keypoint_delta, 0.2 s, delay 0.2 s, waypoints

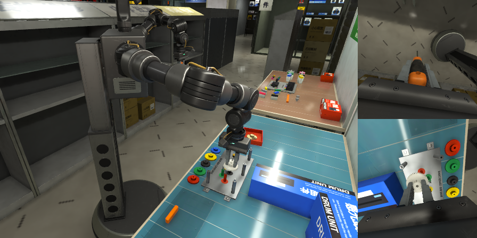R 221 546 697, 0 100 0, -86 0 51, 21. L 19 370 1524, 0 100 0, -53 0 -84, 33. Base. Camera 661, 1 45 89, 100 -2 0

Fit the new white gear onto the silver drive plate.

R515501554481499510516499489 L501500500515500525481500472 B500500500
